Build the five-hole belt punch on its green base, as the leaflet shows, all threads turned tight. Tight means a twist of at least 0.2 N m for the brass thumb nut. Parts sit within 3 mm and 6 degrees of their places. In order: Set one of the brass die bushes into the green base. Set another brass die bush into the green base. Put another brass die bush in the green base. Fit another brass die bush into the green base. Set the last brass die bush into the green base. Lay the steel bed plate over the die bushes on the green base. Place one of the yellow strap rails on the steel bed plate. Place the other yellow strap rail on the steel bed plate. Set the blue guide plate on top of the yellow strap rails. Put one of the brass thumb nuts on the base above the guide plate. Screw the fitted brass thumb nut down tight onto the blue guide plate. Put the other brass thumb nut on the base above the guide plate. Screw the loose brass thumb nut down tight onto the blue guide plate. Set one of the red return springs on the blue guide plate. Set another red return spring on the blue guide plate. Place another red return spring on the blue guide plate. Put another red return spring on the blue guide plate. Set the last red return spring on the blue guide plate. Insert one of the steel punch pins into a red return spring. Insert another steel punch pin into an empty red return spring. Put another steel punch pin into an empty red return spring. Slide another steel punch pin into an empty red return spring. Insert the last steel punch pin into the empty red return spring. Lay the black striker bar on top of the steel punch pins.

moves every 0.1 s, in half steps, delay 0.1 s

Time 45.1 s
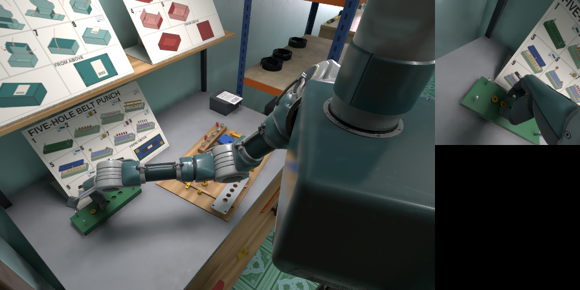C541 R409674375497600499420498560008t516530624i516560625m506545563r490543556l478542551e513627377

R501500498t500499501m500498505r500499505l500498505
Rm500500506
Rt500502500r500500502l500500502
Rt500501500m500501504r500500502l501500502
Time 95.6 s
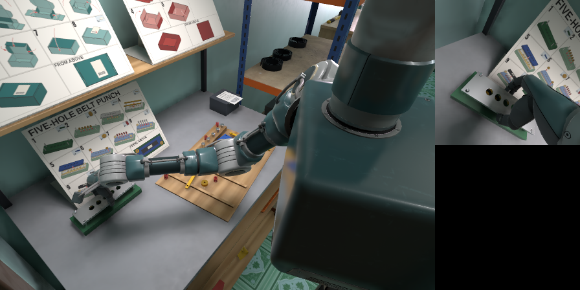C541 R413671379500600504419498559052t516514624i523581625m507581625r490543556l478542551e515626382

R500494500500502500500
R502494501
R503494500
R504494498
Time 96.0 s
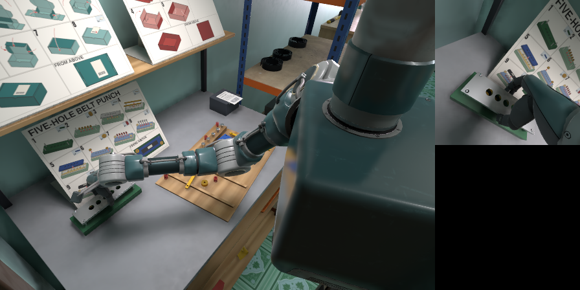C541 R413671379501600504420498559052t516514624i524580625m507580625r490543556l478542551e514625382

R505494496
R502494497
hold
hold
R501494498
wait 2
R501486498
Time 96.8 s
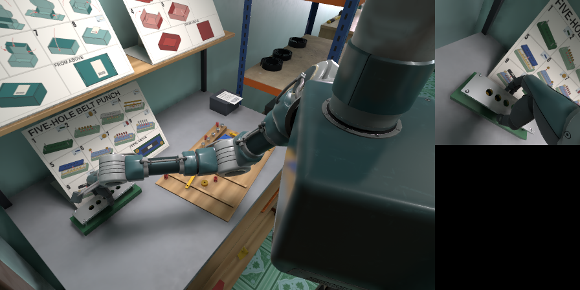C541 R413671379501600504420498559052t516514624i524580625m507581625r490543556l478542551e514625382

R503478500
R503474500
R503474500
R502472501
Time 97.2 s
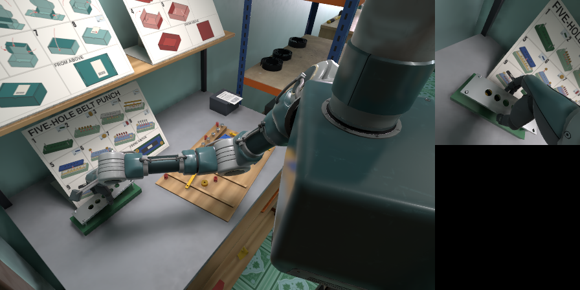C541 R413668378501600504420498559052t516514624i524581625m507580625r490543556l478542551e514625382

R502472501t499534491i499483498
R503474500
hold
R501484498
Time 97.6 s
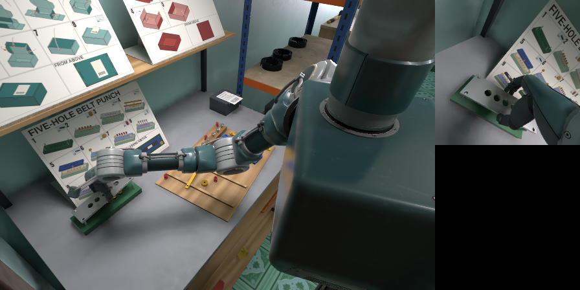C541 R413666379501600504420499559052t516514624i524581626m507581626r490543556l478542551e514625382

hold
hold
R503496500497500505500
R504496501490500510500
